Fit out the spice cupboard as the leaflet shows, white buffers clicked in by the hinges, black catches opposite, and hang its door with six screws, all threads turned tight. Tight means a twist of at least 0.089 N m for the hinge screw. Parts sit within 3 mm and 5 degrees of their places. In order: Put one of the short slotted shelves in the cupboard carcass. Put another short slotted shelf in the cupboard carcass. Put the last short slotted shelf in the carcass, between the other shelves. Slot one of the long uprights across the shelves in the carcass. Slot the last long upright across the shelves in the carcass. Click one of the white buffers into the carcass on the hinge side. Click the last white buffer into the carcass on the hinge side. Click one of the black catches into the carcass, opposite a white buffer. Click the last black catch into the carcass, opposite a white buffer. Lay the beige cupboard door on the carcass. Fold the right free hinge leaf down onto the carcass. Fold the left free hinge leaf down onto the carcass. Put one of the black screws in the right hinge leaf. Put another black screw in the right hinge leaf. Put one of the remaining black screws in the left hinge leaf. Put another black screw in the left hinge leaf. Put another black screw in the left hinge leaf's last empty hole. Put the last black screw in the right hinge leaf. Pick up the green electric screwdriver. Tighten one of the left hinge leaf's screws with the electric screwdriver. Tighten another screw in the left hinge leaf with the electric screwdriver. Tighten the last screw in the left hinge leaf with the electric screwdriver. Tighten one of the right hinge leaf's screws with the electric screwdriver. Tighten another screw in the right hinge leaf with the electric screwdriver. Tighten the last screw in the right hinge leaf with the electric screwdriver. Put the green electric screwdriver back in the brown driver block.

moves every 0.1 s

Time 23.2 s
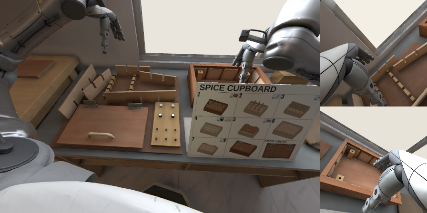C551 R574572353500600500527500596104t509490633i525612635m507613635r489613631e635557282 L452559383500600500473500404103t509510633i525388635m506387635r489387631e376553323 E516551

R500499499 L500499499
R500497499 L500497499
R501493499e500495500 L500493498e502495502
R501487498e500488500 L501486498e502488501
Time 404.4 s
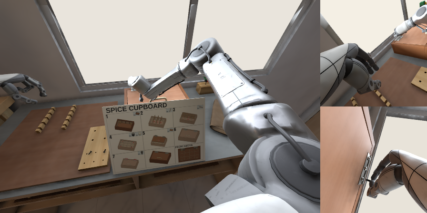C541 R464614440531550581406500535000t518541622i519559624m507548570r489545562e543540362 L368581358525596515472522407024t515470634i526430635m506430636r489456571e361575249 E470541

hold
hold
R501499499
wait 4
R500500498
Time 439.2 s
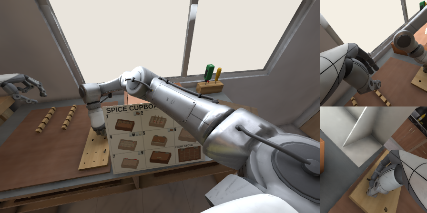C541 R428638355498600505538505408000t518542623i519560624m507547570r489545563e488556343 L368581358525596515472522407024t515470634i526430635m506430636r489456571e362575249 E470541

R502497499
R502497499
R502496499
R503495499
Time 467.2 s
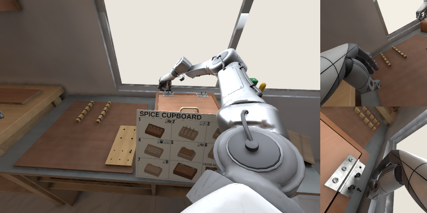C539 R508622449501599513400500508002t517537622i519565623m507545578r489544570e564545366 L346581331522596520490522403024t515470634i526430635m506430636r489456571e360576222 E459539

R500474501492502501500m499500502
R500483500495501500500m499501501
R500491499
Rm500501501
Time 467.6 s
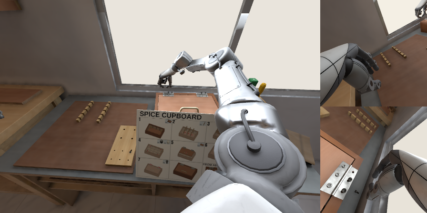C539 R508616449501600507400500509005t517535622i518566624m507546579r489543572e560544367 L346581331522596520490522403024t515470634i526430635m506430636r489456571e360576222 E459539

Rm500501501
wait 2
R501509499506500500500e501500501
R501520501511500499500e508502498
R502527501513500499500e510507498
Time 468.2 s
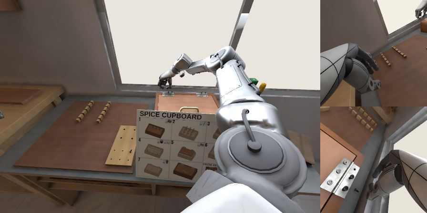C539 R508620450501599514400500509005t517535622i518566624m507547580r489543572e562544367 L346581331522596520490522403024t515470634i526430635m506430636r489456571e360576222 E459539

R501528501511500499500e506512499
R501529500508500499500e503518500
R501528499e497520502
R500528498
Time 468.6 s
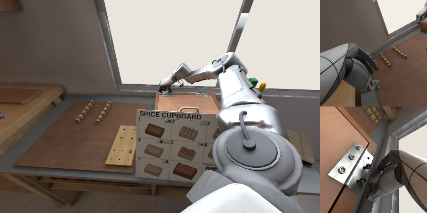C539 R509633451503597525400500509005t517535622i518566624m507547580r489543572e565549366 L346581331522596520490522403024t515470634i526430635m506430636r489456571e360576222 E459539

R500526498
R500523498
R500517499
R499511499
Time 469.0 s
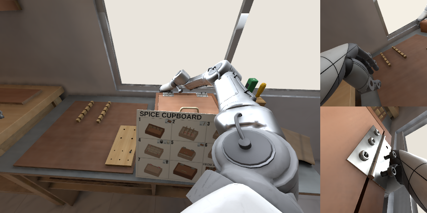C539 R508643451502597525400500509005t517535622i518566624m507547580r489543572e563556367 L346581331522596520490522403024t515470634i526430635m506430636r489456571e360576222 E459539

R500507498
R500503498
hold
hold
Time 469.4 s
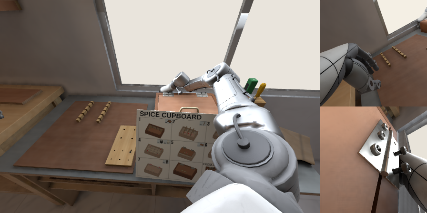C539 R508645451502597525400500509005t517535622i518566624m507547580r489543571e562558367 L346581331522596520490522403024t515470634i526430635m506430636r489456571e360576223 E459539

Rr501501500
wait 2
R500498500t500502500i500497500
R499498500t500504500i500495500r499500500
hold
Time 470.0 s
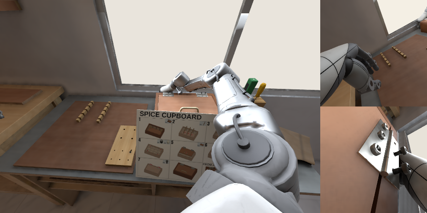C539 R508645451502597525400500509003t517537622i519565624m507547580r490544571e562558367 L346581331522596520490522403024t515470634i526430635m506430636r489456571e360576223 E459539

Rt501504500i501495500
Rt501504500i501495500
Rt501504500i501495500
Rt500501501i500497500
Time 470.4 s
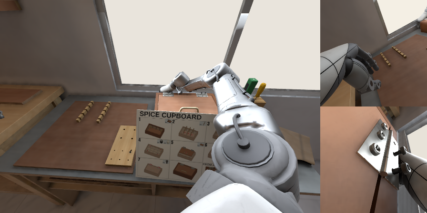C539 R508645451502597526400500509000t518541622i520560624m507547580r489543571e562558367 L346581331522596520490522403024t515470634i526430635m506430636r489456571e360576223 E459539

Rt500502499i500497498r501500500
Rt500504498i500495497m500500497r501500497
Rt500504498
Rt501506498m500500496r500500497
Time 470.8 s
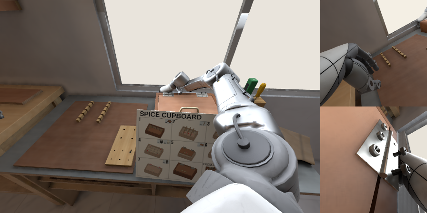C539 R508645451502597525400500509000t518541622i519558623m507547578r489543569e562558367 L346581331522596520490522403024t515470634i526430635m506430636r489456571e360576223 E459539

R501498498m500500497r500500497
R501499497498501500500m500500497r500500497
R501499496493502501500i501496498m500500497r500500497
R500499495490503501500t500503499i500497499m500500497r500501497
